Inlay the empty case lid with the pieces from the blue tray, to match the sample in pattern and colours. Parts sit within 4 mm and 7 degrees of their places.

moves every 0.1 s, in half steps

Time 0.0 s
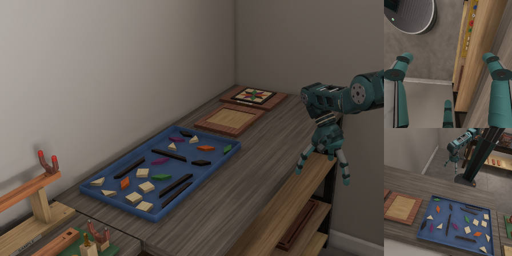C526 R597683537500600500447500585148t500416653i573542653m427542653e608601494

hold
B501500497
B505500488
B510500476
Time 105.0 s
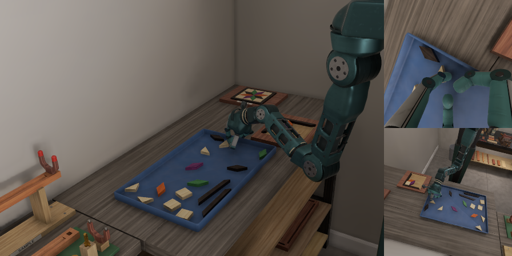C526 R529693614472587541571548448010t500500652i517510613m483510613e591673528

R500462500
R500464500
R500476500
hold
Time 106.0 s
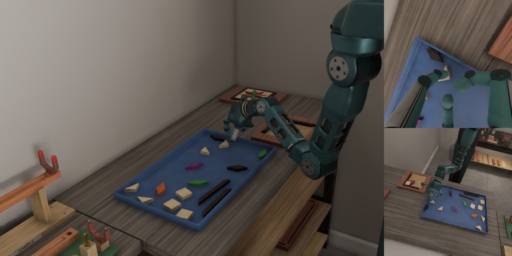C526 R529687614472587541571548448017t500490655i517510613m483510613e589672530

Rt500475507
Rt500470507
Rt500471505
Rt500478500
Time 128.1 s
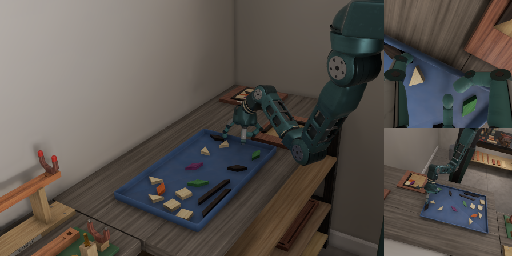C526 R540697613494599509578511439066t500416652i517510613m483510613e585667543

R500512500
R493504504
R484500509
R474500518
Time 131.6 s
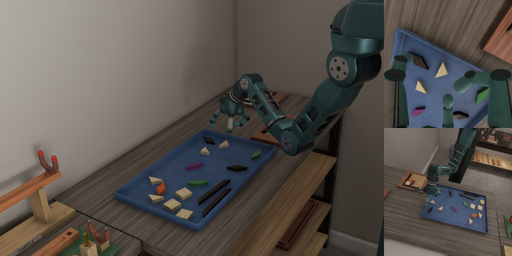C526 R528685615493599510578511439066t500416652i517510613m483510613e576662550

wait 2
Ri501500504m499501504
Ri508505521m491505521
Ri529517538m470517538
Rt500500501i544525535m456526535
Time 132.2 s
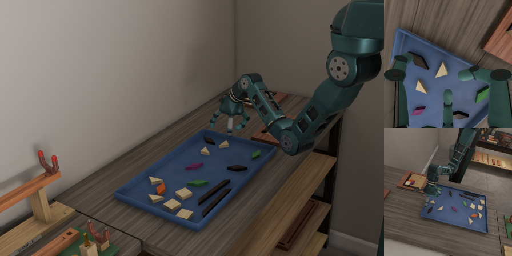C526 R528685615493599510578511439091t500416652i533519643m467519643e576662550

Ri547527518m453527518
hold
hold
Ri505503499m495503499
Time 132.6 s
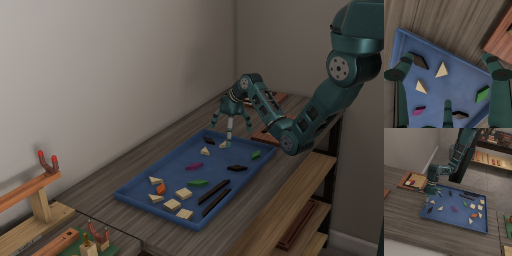C526 R528685615493599510578511439148t500416653i572541653m428541653e576662550

hold
hold
R480514495490492493500t500511500i494497500m505497500
R462526490479486485500t500513500i489494500m510494500
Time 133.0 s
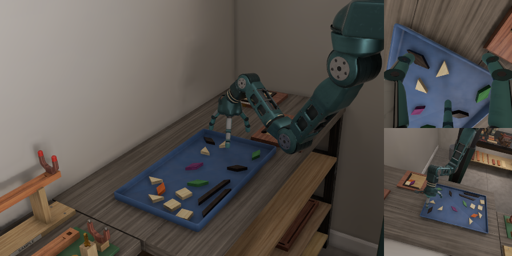C526 R525687614497600505581506442143t500422653i570540653m430541653e575661551

R469520492484490488500i490494500m510494500
Rt500507499i490494499m509495499
Rt500505500i490494500m510494500
Rt500504500i490494500m510494500
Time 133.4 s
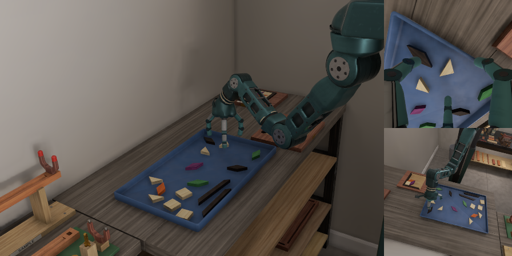C526 R523689613500600500583500444116t500432653i556533652m443533652e571658554

R502500499t500505500i489494500m511494500
Rt500507500i490494500m510494500
Rt500508500i490494500m510494500
Rt500508500i489494500m510494500
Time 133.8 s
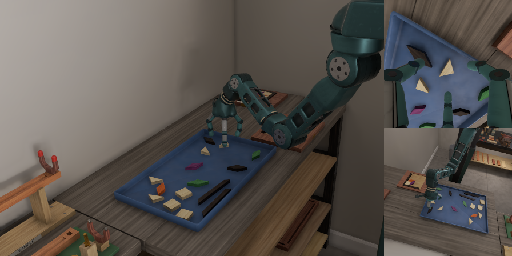C526 R523689613500600500583500444092t500440653i544526652m455526653e571658554

Rt500508500i490494496m510494497
Rt500509500i490494491m510494492
Rt500509500i490494486m510494488
Rt500510498i490494488m511494487
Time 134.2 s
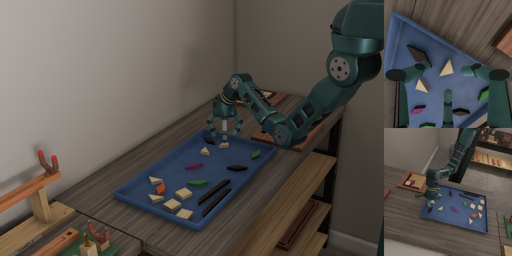C526 R523689613500600500583500444068t500449653i532519644m467519645e571658554

Rt500512492i490494492m510494491
Rt500512489i491495497m509495496
Rt500512486i495497499m508496498
Rt500511491i496498500
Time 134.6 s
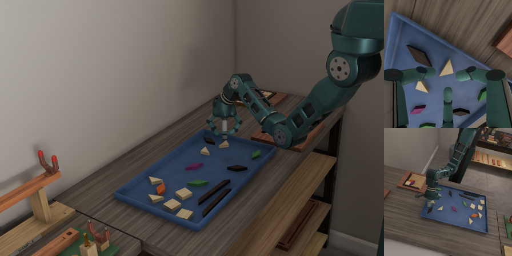C526 R523689613500600500583500444038t500467639i521512636m479512637e571658554

R500502500t500509495m503498500
Rt500507498i498499500
Rt500505499
Rt500502501
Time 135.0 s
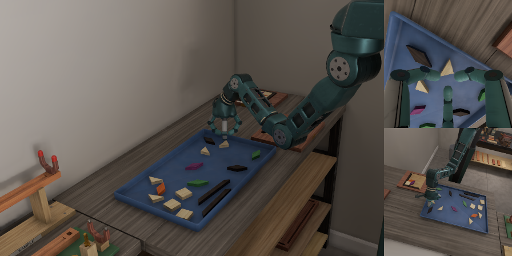C526 R523689613500600500583500444030t500475636i519511636m481511637e572658554

Rt500500498i495497497m505497497
Rt500502500i499500500m500500499
Rm499501500
Ri502501501
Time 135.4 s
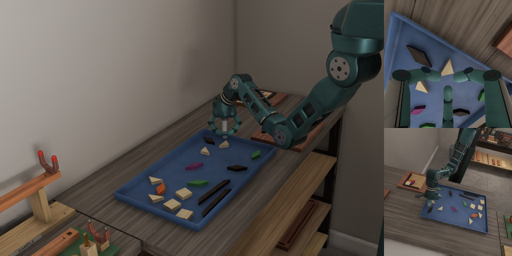C526 R523689613500600500583500444027t500477636i518510636m482511636e572658554

hold
hold
R501514502
R502528501
R502536499
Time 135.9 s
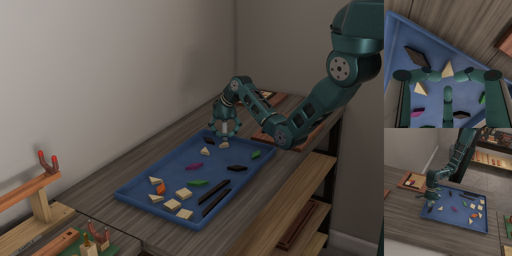C526 R523692614500600500583500444028t500477636i519511636m481511636e572659553

R502534499
R500526500
R500518500
R500510500
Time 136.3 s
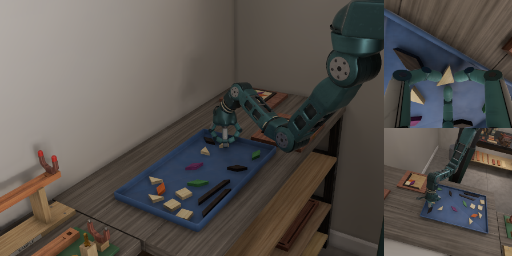C526 R523698614500600500583500444028t500477636i519511636m481511636e573660552

R500504500
hold
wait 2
Rt500505500i496498500m504498500
hold
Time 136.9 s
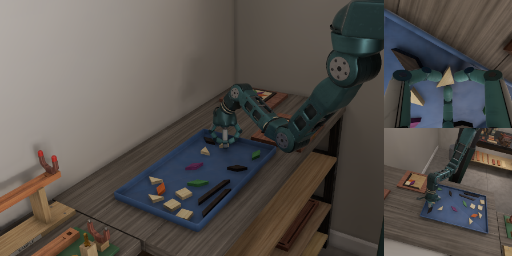C526 R523698614500600500583500444026t500478636i518511636m481511636e573660551

Rt500505500i496498500m504498500
Rt500504500i496498500m504498500
Rt500500499i499499499m501499499
hold
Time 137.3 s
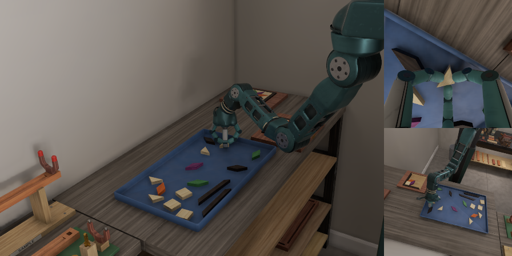C526 R523698614500600500583500444020t500483637i516509637m484509637e573660551

R500502500i498499498m502499498
hold
Rm501499499
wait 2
R500486500i499499499
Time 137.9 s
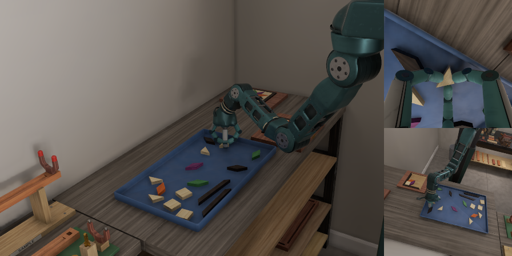C526 R523698613500600500583500444020t500481636i515509636m484509636e573660551

R500472500
R500460500
R502460501
R509472510
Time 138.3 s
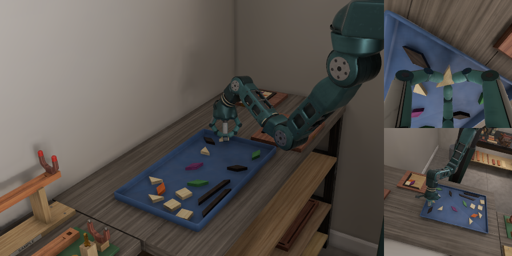C526 R524690614500600500583500444020t500481636i515509636m484509636e572659553

R519488522
R532496533
R543496544
R558496552501500498500
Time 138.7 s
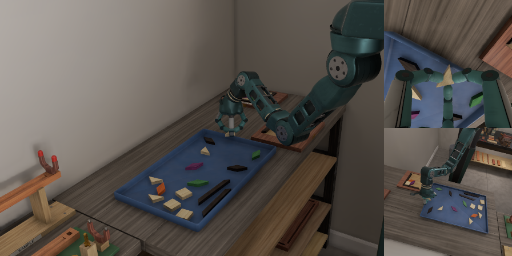C526 R531689621500600500583500444020t500481636i515509636m484509636e574657557

R573496561
R588500563
R599500566500498500500
R607502562
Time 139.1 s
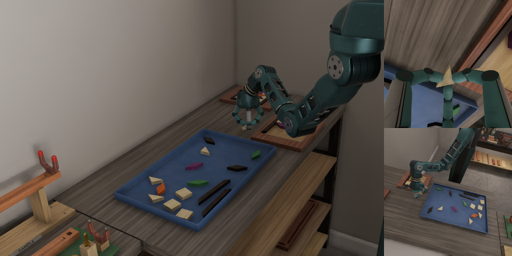C526 R551689635501600500583499444020t500481636i515509636m484509636e582654564

R607504555
R597506543
R586506534
R572506526501500502500
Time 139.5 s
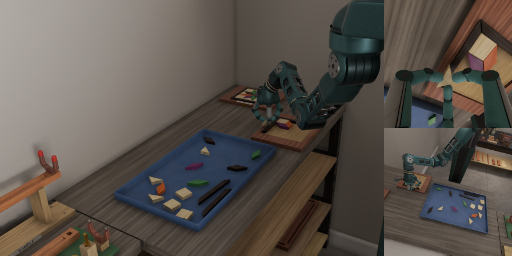C526 R569690643501600500583500444020t500481636i515509636m484509636e592651570

R559508517
R538510510
R520512505
R507508502
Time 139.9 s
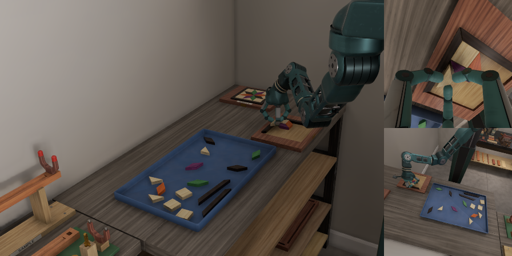C526 R578693646500600500583500444020t500481636i515509636m484509636e596650571

hold
hold
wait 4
R500502500498500501500
R502504501496500501500
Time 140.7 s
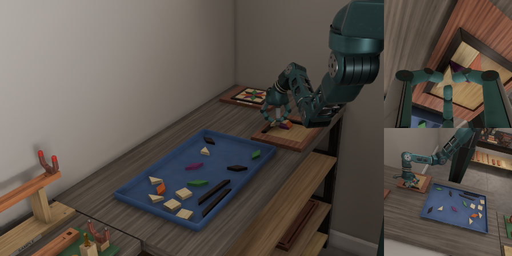C526 R578693646500600500583500444020t500481636i515509636m484509636e597650572

R502506501
R500508500
R500510500m500499499
R500510500m500499499
